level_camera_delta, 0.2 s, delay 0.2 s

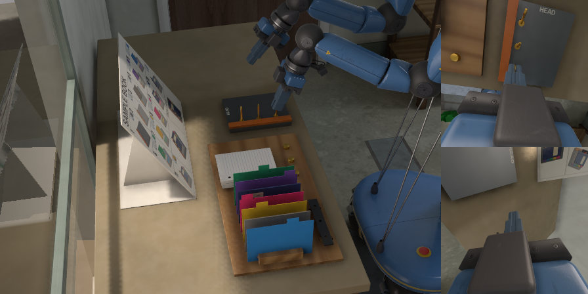R 46 999 1598, -63 77 -15, -76 -64 -11, 0. L 114 1053 1435, -37 93 -6, -14 0 99, 3. Base. Camera 1109, -3 64 77, 100 5 0

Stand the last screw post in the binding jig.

R500500500 L495501499503500486497 B500500500
